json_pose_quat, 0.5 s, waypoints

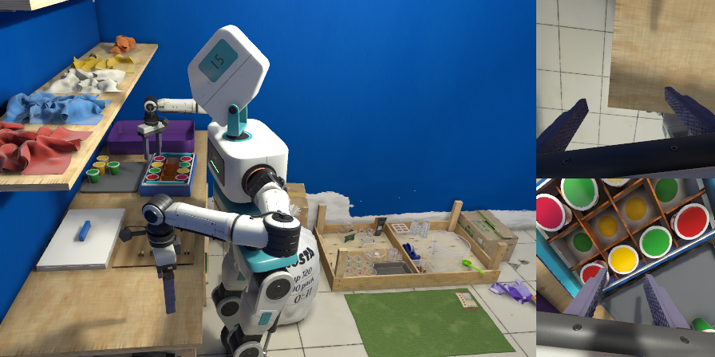R 287 -644 108, 4 -6 -100, 83 56 0, 62. L 380 350 162, 0 0 -100, 0 -100 0, 128. Base. Camera 462 1201 956, -35 -81 -47, -93 37 5
{"right": {"position": [0.287, -0.644, 0.108], "rotation": [0.032, 0.471, 0.881, -0.018], "gripper": 0.062}, "left": {"position": [0.380, 0.350, 0.162], "rotation": [0.000, 1.000, 0.000, 0.001], "gripper": 0.128}, "base": [0.000, 0.000, 0.000]}

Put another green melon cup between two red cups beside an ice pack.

{"right": {"position": [0.464, -0.702, 0.094], "rotation": [0.088, 0.456, 0.885, -0.046]}}
